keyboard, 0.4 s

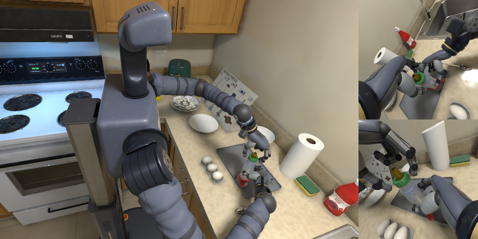R 383 698 564, -36 47 81, 91 0 41, 40, tips 15 20 124, 23 74 125, 6 75 125, -10 43 56, -22 42 51. L 380 612 565, 0 100 -1, -94 0 35, 50, tips 15 -14 124, 24 -79 125, 6 -79 125, -10 -40 65, -22 -39 59. Base. Camera 1719, 5 61 79, 100 -9 0

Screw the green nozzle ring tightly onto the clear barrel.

R> x15 L> q34 x24 thumb 0 -12 0 index 0 12 0 middle 0 12 0
